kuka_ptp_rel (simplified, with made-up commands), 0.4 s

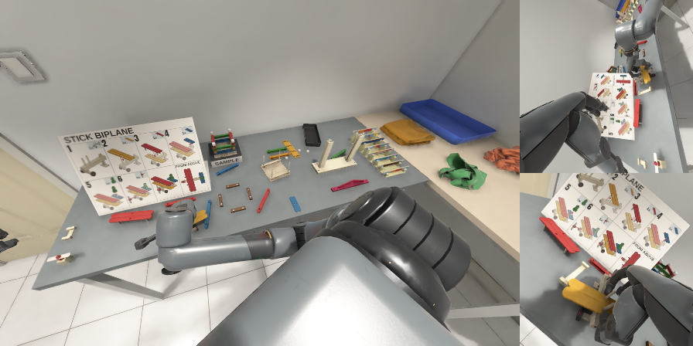R joints 15 14 -54 111 -18 -97 72, 477 -21 49, 5 0 -100, 95 -30 4, 17, tips 17 23 108, 26 68 109, 6 45 63, -14 43 56. L joints -52 92 57 135 110 -36 -52, 479 301 285, 54 6 -84, -31 94 -13, 96, tips 17 13 122, 29 -106 123, 6 -107 125, -18 -107 121. Torso joints 637. Base. Camera 111 -49 610, 52 -41 -75, -62 -78 0

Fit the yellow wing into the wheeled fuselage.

R: PTP_REL {A1 0.35, A2 0.61, A3 -0.58, A4 -0.27, A5 0.49, A6 0.29, A7 0.92}
R: GRIP(2.0)
L: PTP_REL {A1 0.06, A2 0.04, A3 0.05, A4 -0.06, A5 0.08, A6 -0.08, A7 0.01}
